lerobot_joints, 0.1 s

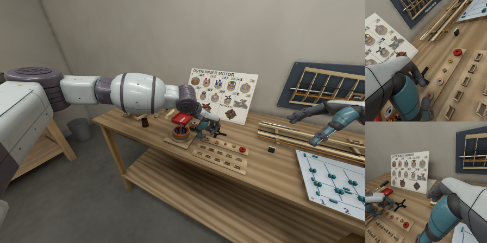R joints -25 123 58 104 129 -30 26, 773 -146 177, -18 65 -74, 97 26 -1, 119, tips 21 -14 152, 30 130 154, 6 130 155. L joints 134 56 -105 112 70 -48 35, 768 179 22, 2 -1 -100, -87 49 -2, 16, tips 24 -32 133, 26 -84 135, 9 -54 93. Torso joints 292. Base. Head 29 32. Camera 253 43 437, 74 40 -54, 48 -88 0
{"right_j1.pos": -25.4, "right_j2.pos": 122.8, "right_j3.pos": 58.5, "right_j4.pos": 104.1, "right_j5.pos": 128.8, "right_j6.pos": -30.2, "right_j7.pos": 25.5, "right_grip.pos": 100, "right_thumb_x.pos": 21.3, "right_thumb_y.pos": -13.6, "right_thumb_z.pos": 151.9, "right_index_x.pos": 29.9, "right_index_y.pos": 129.6, "right_index_z.pos": 153.6, "right_middle_x.pos": 5.8, "right_middle_y.pos": 130.3, "right_middle_z.pos": 154.5, "left_j1.pos": 134.1, "left_j2.pos": 56.3, "left_j3.pos": -104.6, "left_j4.pos": 111.5, "left_j5.pos": 70.4, "left_j6.pos": -47.8, "left_j7.pos": 34.8, "left_grip.pos": 14, "left_thumb_x.pos": 23.9, "left_thumb_y.pos": -32.4, "left_thumb_z.pos": 132.8, "left_index_x.pos": 25.6, "left_index_y.pos": -83.9, "left_index_z.pos": 135.0, "left_middle_x.pos": 8.8, "left_middle_y.pos": -54.4, "left_middle_z.pos": 92.9, "t1.pos": 291.6, "forward.pos": 0.0, "left.pos": 0.0, "turn_left.pos": 0.0, "pan.pos": 28.5, "tilt.pos": 32.5}

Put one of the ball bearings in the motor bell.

{"right_j1.pos": -25.4, "right_j2.pos": 122.8, "right_j3.pos": 58.4, "right_j4.pos": 104.1, "right_j5.pos": 128.8, "right_j6.pos": -30.2, "right_j7.pos": 25.6, "right_grip.pos": 100, "right_thumb_x.pos": 21.2, "right_thumb_y.pos": -13.5, "right_thumb_z.pos": 151.9, "right_index_x.pos": 30.0, "right_index_y.pos": 129.5, "right_index_z.pos": 153.6, "right_middle_x.pos": 5.7, "right_middle_y.pos": 130.2, "right_middle_z.pos": 154.5, "left_j1.pos": 133.3, "left_j2.pos": 56.4, "left_j3.pos": -104.7, "left_j4.pos": 111.6, "left_j5.pos": 69.5, "left_j6.pos": -47.3, "left_j7.pos": 35.1, "left_grip.pos": 14, "left_thumb_x.pos": 23.6, "left_thumb_y.pos": -31.8, "left_thumb_z.pos": 132.7, "left_index_x.pos": 25.1, "left_index_y.pos": -84.0, "left_index_z.pos": 134.8, "left_middle_x.pos": 8.8, "left_middle_y.pos": -54.2, "left_middle_z.pos": 92.3, "t1.pos": 291.5, "forward.pos": 0.1, "left.pos": 0.2, "turn_left.pos": 0.0, "pan.pos": 28.4, "tilt.pos": 32.5}
